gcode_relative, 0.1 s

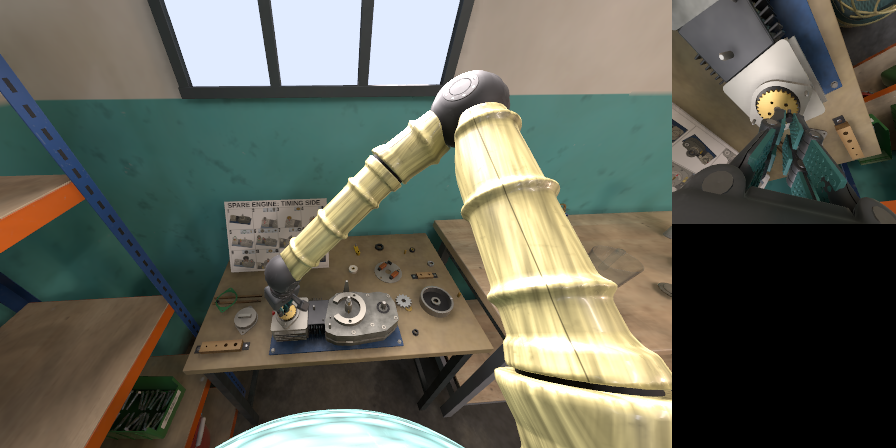R 544 136 946, 24 20 -95, -64 77 0, 9. Camera 136 -6 1576, 79 -6 -61, -7 -100 0

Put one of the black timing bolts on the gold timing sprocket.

G91 G1 X1.8 Y-0.1 Z-1.9 A-0.5 B0.5 C0.0 S6.6
